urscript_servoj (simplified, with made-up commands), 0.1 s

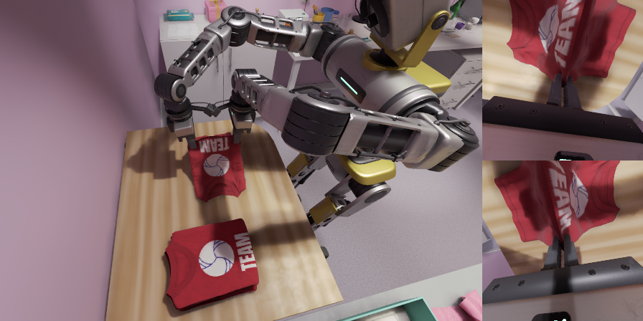R joints 99 17 -110 66 111 -83 -132, 519 -104 922, -14 0 -99, 6 100 -1, 7. L joints 106 -4 -109 90 -79 71 87, 378 -93 923, 9 -1 -100, -7 -100 0, 6. Torso joints 391. Base. Camera 532 403 1455, -21 -59 -78, -96 28 5
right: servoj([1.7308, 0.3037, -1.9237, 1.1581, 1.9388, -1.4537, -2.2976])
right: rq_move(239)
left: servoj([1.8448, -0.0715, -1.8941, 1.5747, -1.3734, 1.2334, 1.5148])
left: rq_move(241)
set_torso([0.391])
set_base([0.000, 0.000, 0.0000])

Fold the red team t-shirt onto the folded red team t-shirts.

right: servoj([1.7627, 0.3079, -1.8982, 1.1573, 1.9502, -1.4997, -2.2946])
right: rq_move(244)
left: servoj([1.8794, -0.0607, -1.8576, 1.5747, -1.3383, 1.2722, 1.5001])
left: rq_move(244)
